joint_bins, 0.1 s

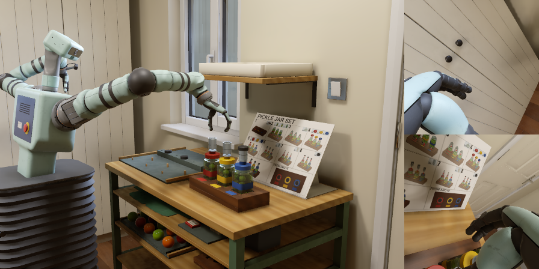R joints 121 94 -110 95 -136 96 -123, 532 -500 244, 0 -1 -100, 49 -87 1, 49, tips 12 8 104, 20 70 105, 5 70 105. L joints 125 126 -77 131 -161 155 -160, 305 468 346, 0 -1 -100, -41 -91 1, 81, tips 13 10 103, 18 -89 104, 3 -90 105. Torso joints 199. Base. Camera -505 -1668 525, 62 76 -19, 77 -63 -1

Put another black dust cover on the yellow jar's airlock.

125 120 131 135 127 123 135 158 128 128 128 128 128 128 128 128 128 128 128 128 128 128 128 128 255 128 128 128 128 128 128 128 128 128 128 128 128 128
